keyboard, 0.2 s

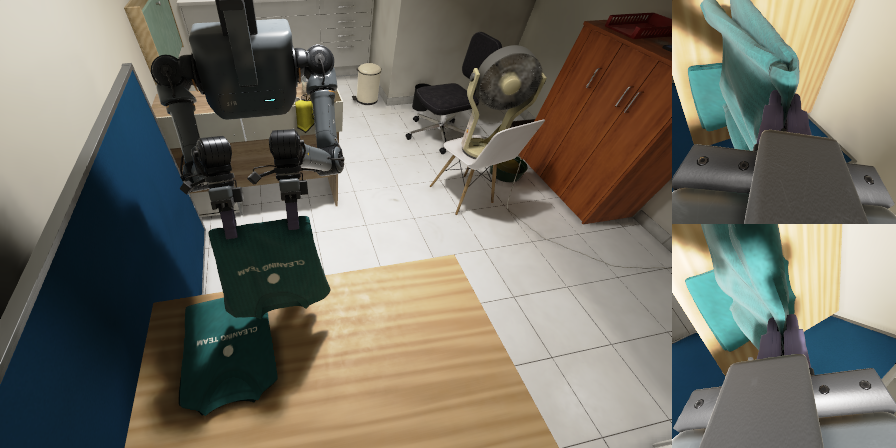R -265 643 541, 14 81 -56, 16 -58 -80, 7. L -108 643 573, 7 82 -57, 16 -57 -80, 8. Base. Camera 1838, 1 75 67, 100 -1 0

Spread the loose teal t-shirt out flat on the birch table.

R> x7 L> x7 B -40 41 0.0
